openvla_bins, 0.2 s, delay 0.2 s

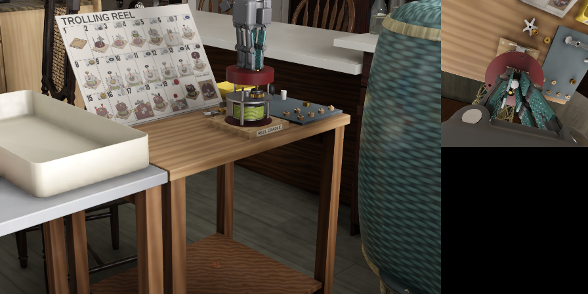R 72 -208 1545, -2 94 34, 72 -22 66, 16. Camera 473, 1 -95 -33

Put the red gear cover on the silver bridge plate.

128 131 129 128 128 128 20
